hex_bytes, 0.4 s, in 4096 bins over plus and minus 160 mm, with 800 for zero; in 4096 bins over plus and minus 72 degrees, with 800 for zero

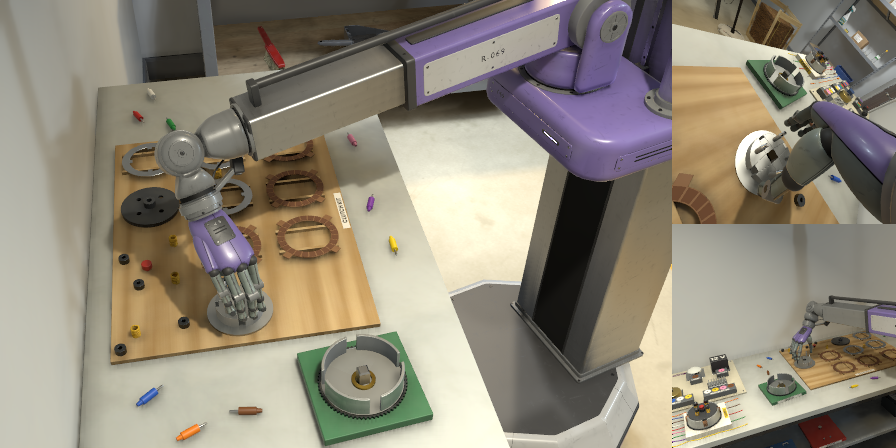R -149 924 882, 1 100 0, 60 -1 -80, 91, tips 15 -4 123, 21 101 120, 4 103 123, -12 101 119, -28 98 100. Base. Camera 1847, 0 67 74, 100 0 0

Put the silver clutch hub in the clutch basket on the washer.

8068019218097F88000B98018298007FF80C7FD8007EE7FF800800800800800800800800800
